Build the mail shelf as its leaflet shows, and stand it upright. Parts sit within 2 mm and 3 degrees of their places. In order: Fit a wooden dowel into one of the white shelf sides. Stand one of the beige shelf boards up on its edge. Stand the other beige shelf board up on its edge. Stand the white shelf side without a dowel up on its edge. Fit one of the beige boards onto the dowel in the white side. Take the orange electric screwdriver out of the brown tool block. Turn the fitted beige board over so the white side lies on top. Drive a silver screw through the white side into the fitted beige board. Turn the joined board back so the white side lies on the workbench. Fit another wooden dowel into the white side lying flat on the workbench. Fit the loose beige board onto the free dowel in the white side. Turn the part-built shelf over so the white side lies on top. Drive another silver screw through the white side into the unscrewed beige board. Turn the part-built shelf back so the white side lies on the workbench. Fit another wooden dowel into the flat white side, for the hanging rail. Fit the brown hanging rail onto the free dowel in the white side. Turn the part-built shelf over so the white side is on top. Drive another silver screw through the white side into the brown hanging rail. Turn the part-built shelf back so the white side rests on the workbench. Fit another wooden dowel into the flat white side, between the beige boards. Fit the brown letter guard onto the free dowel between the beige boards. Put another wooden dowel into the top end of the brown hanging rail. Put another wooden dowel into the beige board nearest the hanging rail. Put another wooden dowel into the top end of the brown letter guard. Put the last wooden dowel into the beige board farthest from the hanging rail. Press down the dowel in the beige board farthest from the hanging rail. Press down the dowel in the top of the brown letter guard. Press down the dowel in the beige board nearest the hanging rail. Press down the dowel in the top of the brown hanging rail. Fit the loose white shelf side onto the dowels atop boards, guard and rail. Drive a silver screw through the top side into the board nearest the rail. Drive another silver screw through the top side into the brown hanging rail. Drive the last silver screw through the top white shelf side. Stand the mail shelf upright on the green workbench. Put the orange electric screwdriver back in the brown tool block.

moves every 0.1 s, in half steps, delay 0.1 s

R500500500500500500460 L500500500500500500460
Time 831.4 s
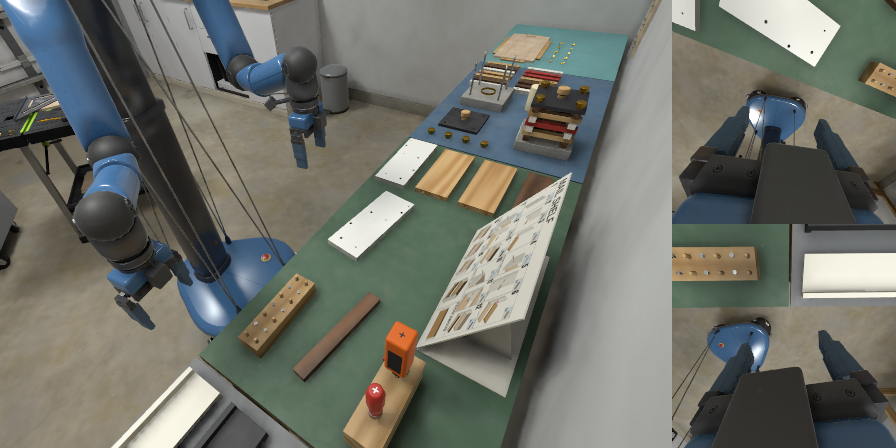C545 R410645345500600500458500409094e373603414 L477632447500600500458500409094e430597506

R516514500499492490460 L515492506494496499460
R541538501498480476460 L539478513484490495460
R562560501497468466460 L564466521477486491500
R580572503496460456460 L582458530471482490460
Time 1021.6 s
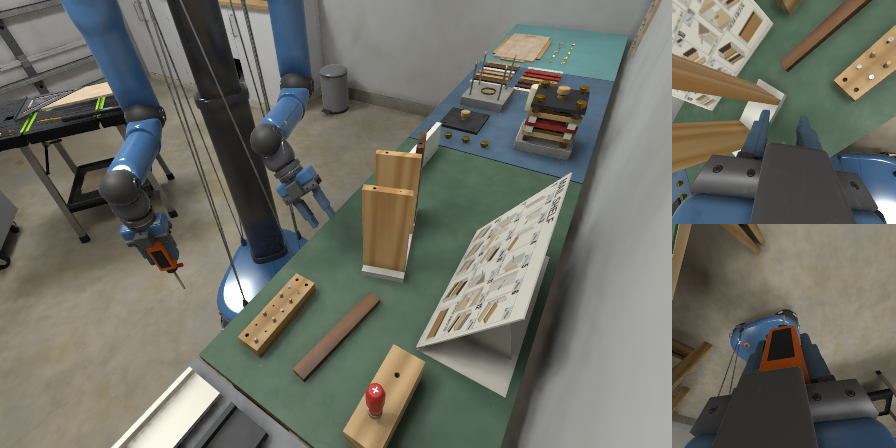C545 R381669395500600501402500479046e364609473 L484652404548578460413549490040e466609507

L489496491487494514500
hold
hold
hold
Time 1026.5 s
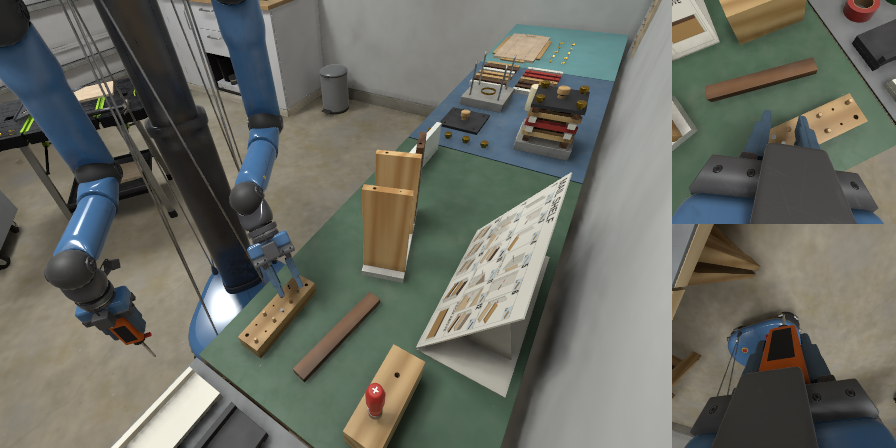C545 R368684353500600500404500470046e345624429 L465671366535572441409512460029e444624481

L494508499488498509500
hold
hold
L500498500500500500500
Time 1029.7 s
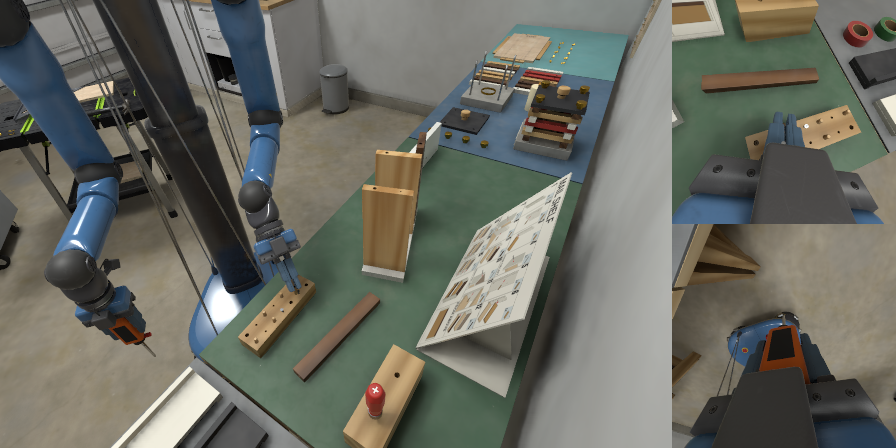C545 R368684353500600500404500470046e345624429 L469670369537568437414500450006e443623485

L588504575500454500500
L583508583502454501500
L576512588503452499500
L571518592504450500500
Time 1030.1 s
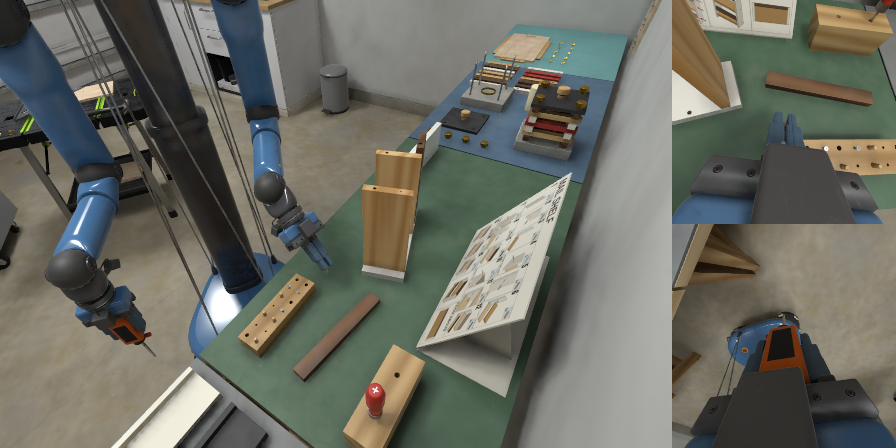C545 R368684353500600500404500470046e345624429 L487671386555569453435500424006e440622491

L568522593503448502500
L568524593502444501500
L578520580499442497500
L582512562499446495500
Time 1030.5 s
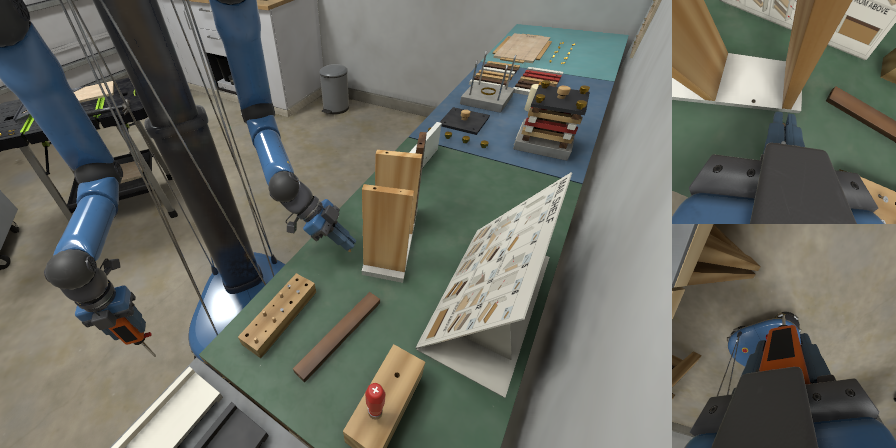C545 R368684353500600500404500470046e345624429 L501675404567570476465501406006e436621493

L569504540498458496500
L552498521498472499500
L530498508498486499500
hold
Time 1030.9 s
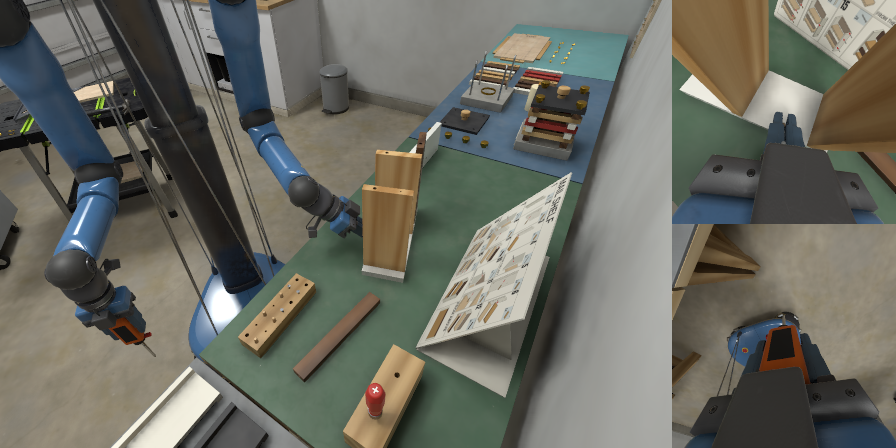C545 R368684353500600500404500470046e345624429 L517677414573569499498500400006e437623485

L499498502501500498500
hold
hold
L500512500
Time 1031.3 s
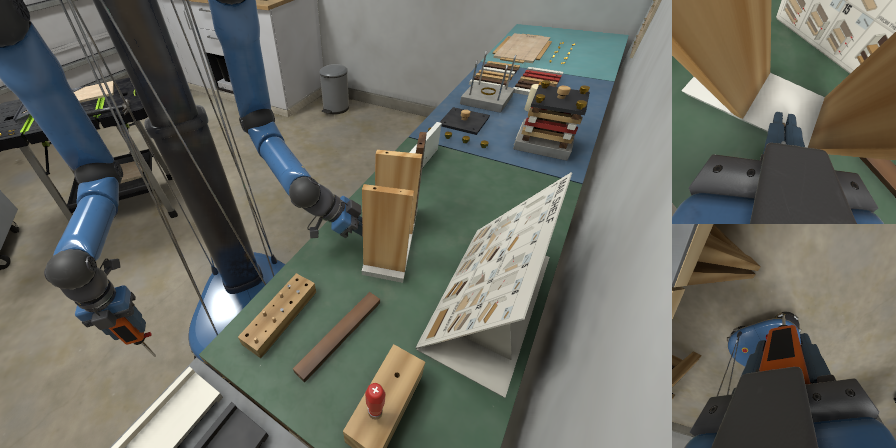C545 R368684353500600500404500470046e345624429 L517676414573568499499500400006e437623484

L498524499499500502500
L498524499
L500520500
hold
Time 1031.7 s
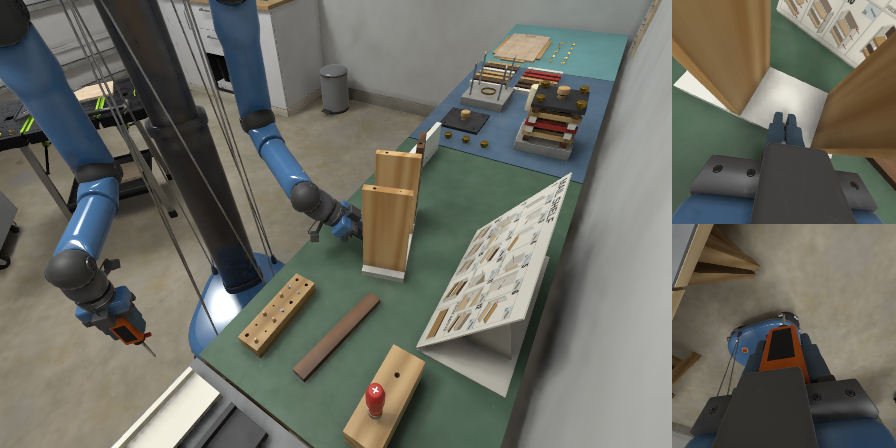C545 R368684353500600500404500470046e345624429 L517681414573568499499500400006e437623484

L499502502
hold
hold
L500510500
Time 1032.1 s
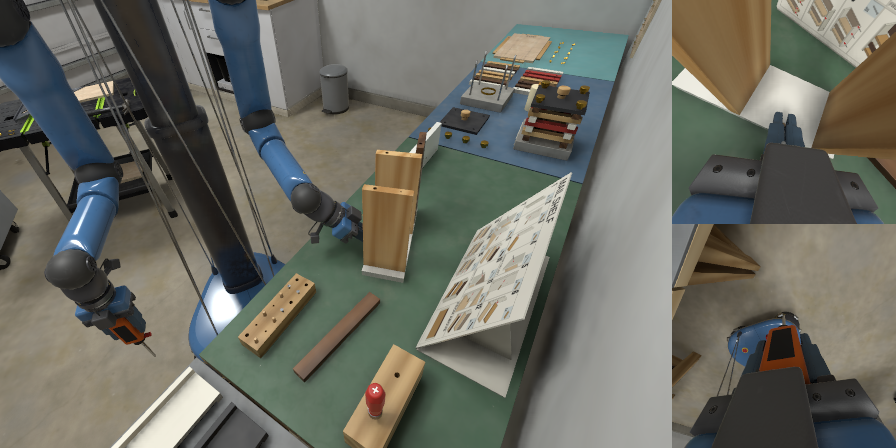C545 R368684353500600500404500470046e345624429 L517682414573568499499500400006e437623484

L500520500
L500524500
L500526500
L500524500
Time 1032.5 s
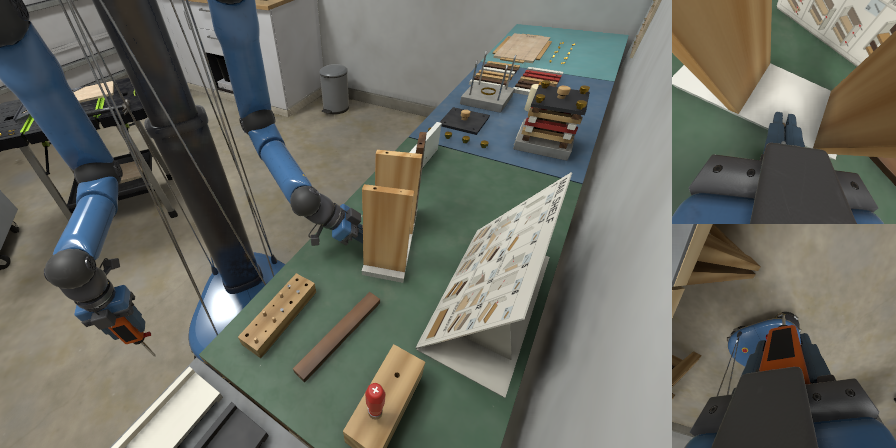C545 R368684353500600500404500470046e345624429 L517683414574567499499500400006e438623483

L500522500
hold
hold
L500510500501500503500
L500502500499500502514
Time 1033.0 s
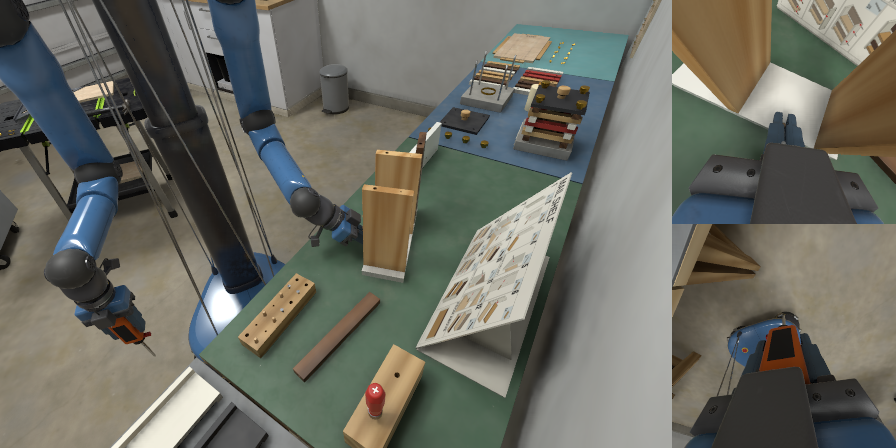C545 R368684353500600500404500470046e345624429 L517684414574567499499500400006e438623483

L500500500
hold
L501500498500500500500
hold
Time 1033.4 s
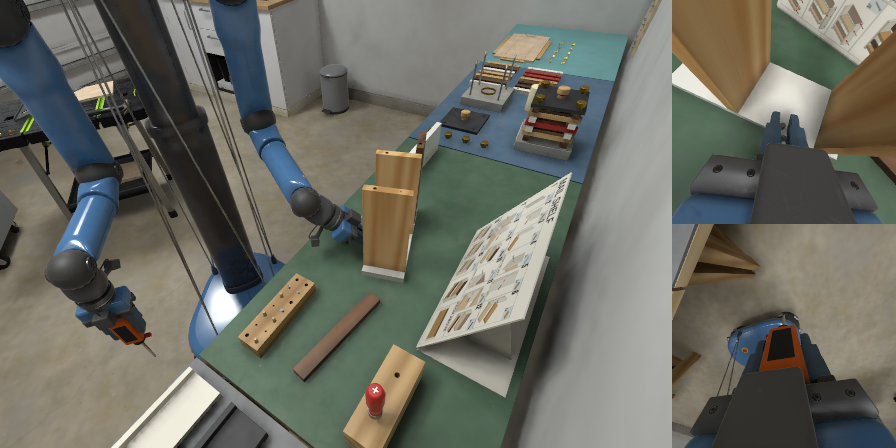C545 R368684353500600500404500470046e345624429 L517684414574567499499500400013e438623483

hold
hold
hold
L494472503502504501500
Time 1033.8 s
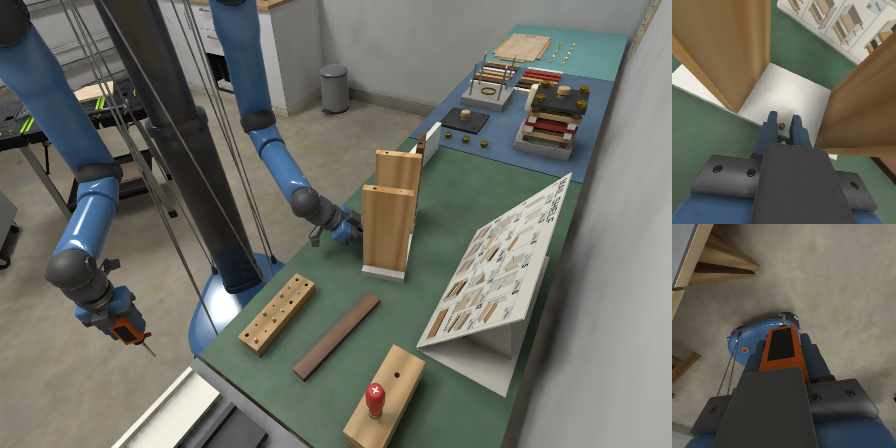C545 R368684353500600500404500470046e345624429 L517684414574567499499500400020e438623483

L483448506507508504500
L458464505519524511500
L437492500529542517538
L436508483534550517500
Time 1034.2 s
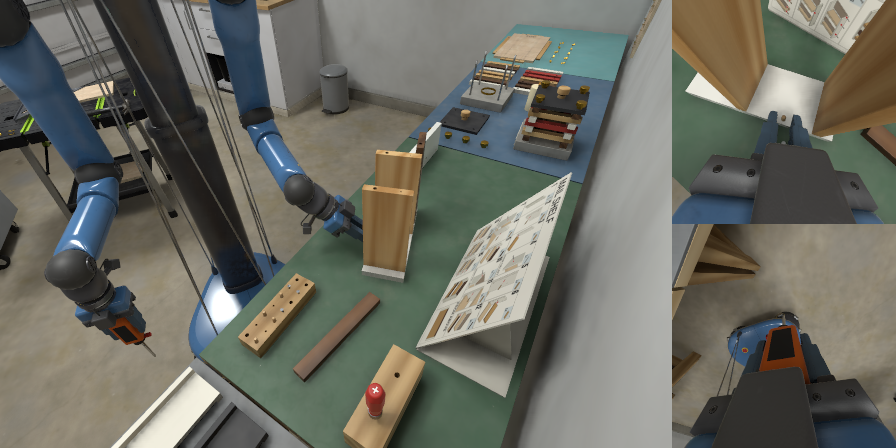C545 R368684353500600500404500470046e345624429 L510677415570572496485510402020e436622487

L445512459532554516500
L455512434528556516500
L461512419528556516500
L466510411527558513500
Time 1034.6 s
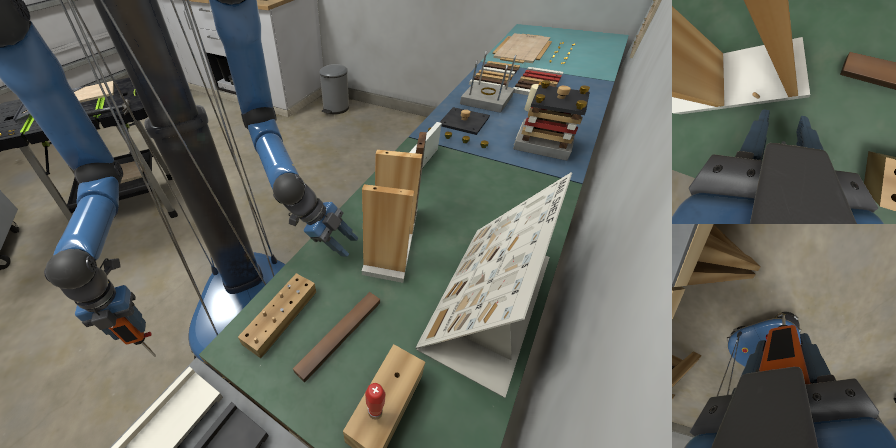C545 R368684353500600500404500470046e345624429 L498679404557581488445527421049e438623488

L472508409525558512500
L478506411524558514500
L485502415524558514500
L490498422524560514500
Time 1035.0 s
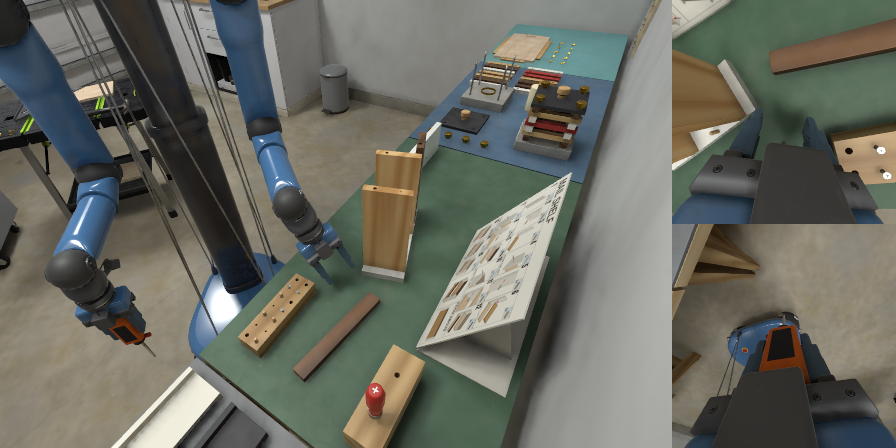C545 R368684353500600500404500470046e345624429 L493681386543588483417532454058e443624472

L493498429524560514500
L496496435523560516500
L499496442521558515500
L502496448521558515500
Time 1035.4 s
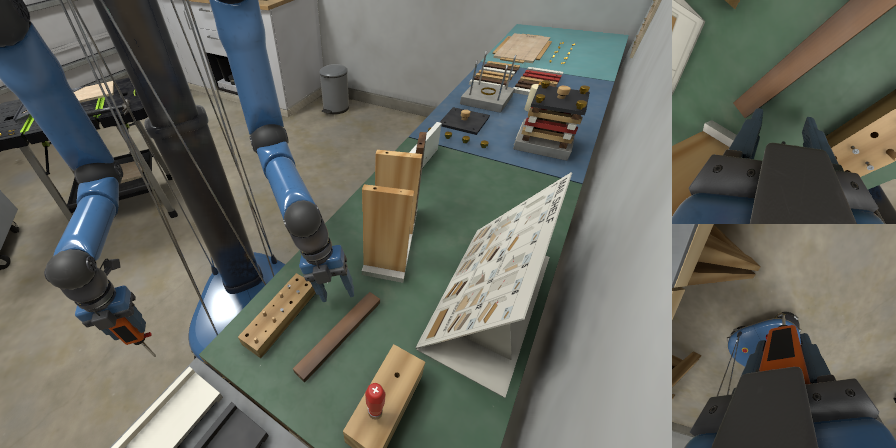C545 R368684353500600500404500470046e345624429 L491681370525596484403526502058e450622454

L501496450520560517500
L501498447518560517500
L499498446517556515500
L497496454515546511500
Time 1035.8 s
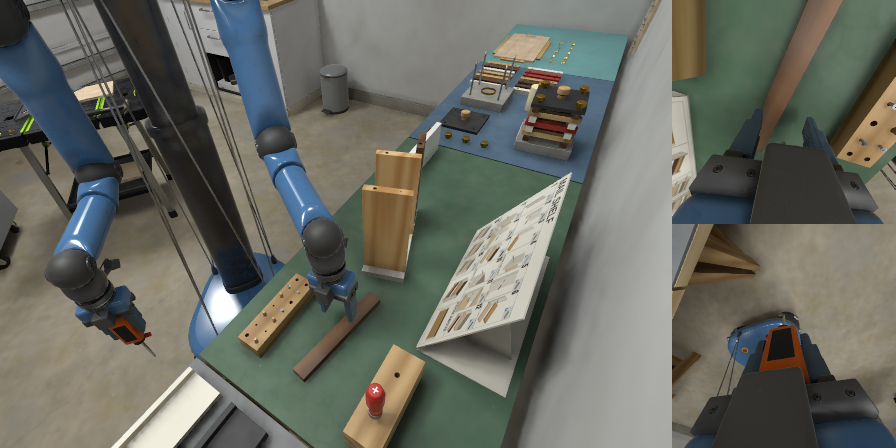C545 R368684353500600500404500470046e345624429 L492681358507599492413510547058e458616436

L495496465511534509500
L497496482505516503500
L499498495500504500500
hold
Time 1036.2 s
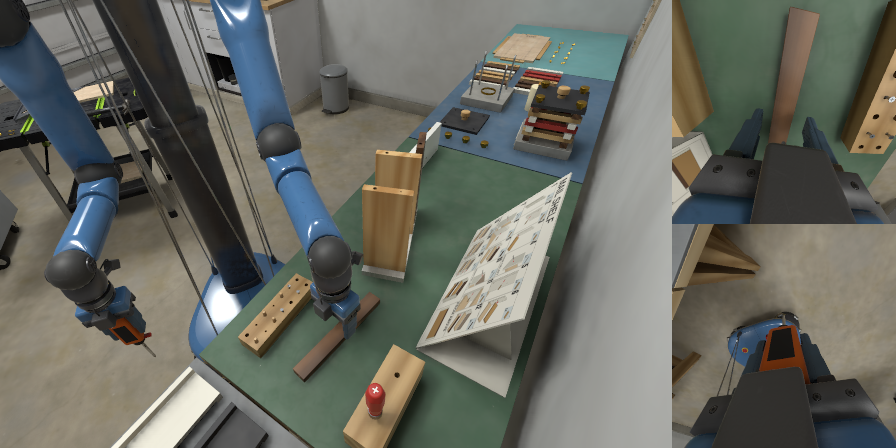C545 R368684353500600500404500470046e345624429 L491680350500600500427500569058e462608423

L501498503
hold
L500504500
L502528501
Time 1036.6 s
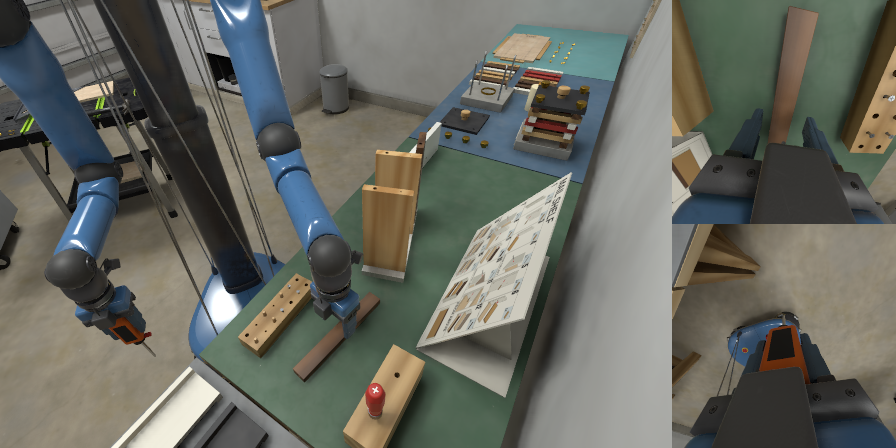C545 R368684353500600500404500470046e345624429 L491680350500600500428500569058e462608424

L502550501
L502550501
L500538500500498500500
L499520502
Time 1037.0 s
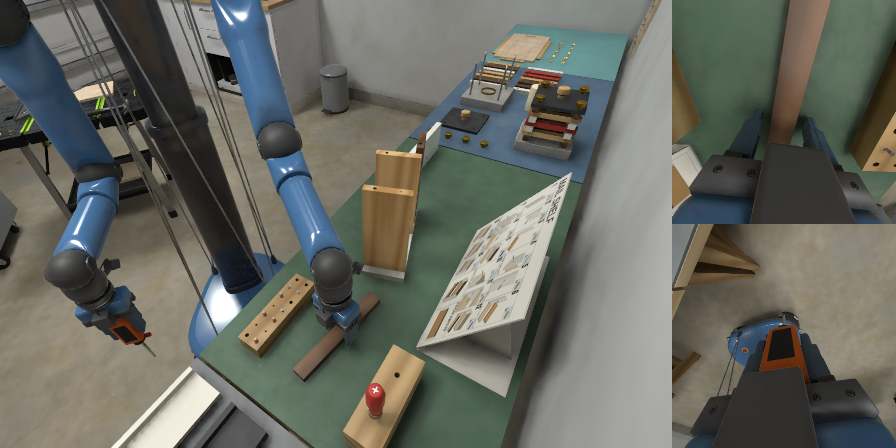C545 R368684353500600500404500470046e345624429 L491690350500600500427500569058e463606421

L499506502500500500500
L500498500
L500498500500500500460
L500498500500500500460
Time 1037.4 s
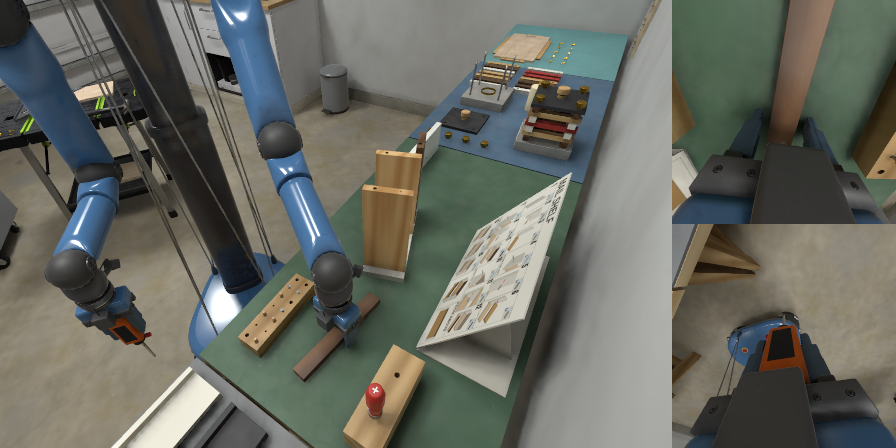C545 R368684353500600500404500470046e345624429 L491692350500600500427500568058e464605420

L500498500500500500460
hold
hold
L501500503500500500460
L501500503500500500465
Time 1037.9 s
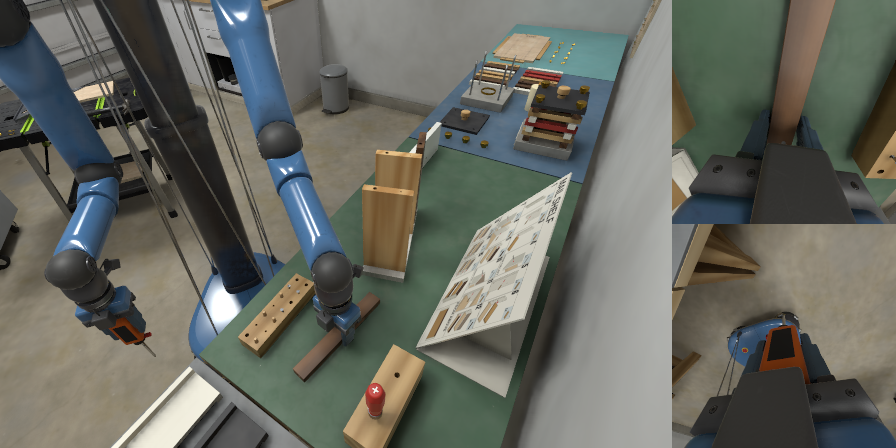C545 R368684353500600500404500470046e345624429 L491691350500600500427500568041e464605420

hold
L500500500
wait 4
L496476507500500496500
L489452519502498489500
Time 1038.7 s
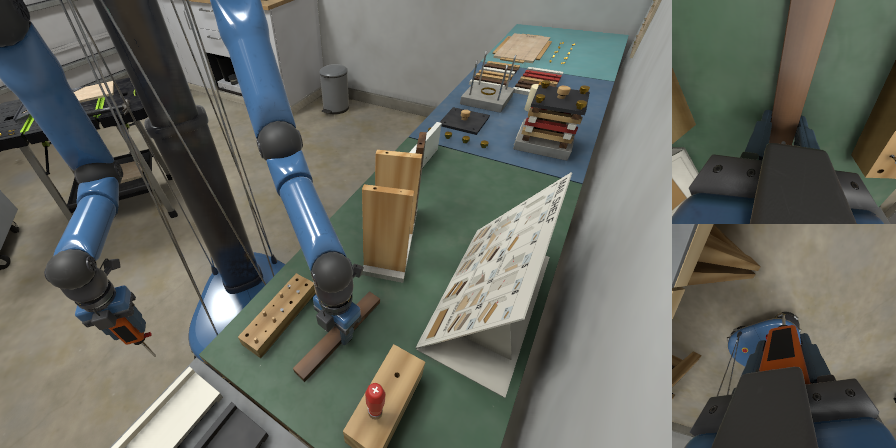C545 R368684353500600500404500470046e345624429 L491691350500600500427500568034e464605420

L478448542503492474500
L465452563504488458500
L470454575505486445500
L482452575504486438500
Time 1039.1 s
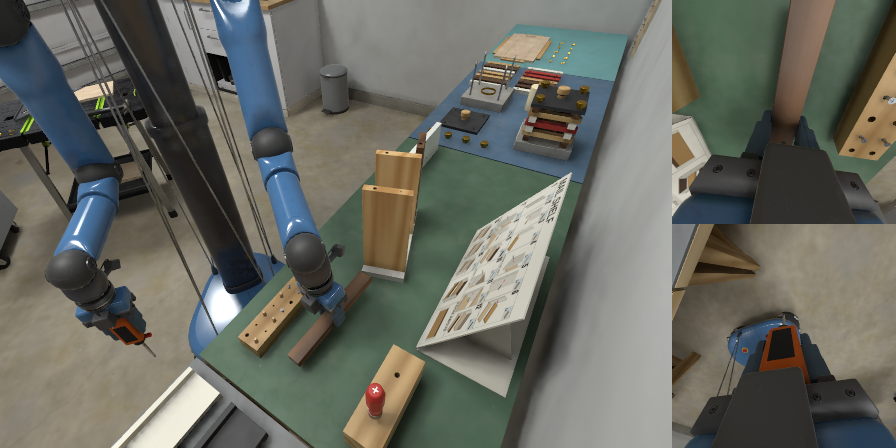C545 R368684353500600500404500470046e345624429 L487681358519598502425513565034e454615434

L498452575501492436500
L513454577500500433500
L528454579504510433500
L537454579510518436500
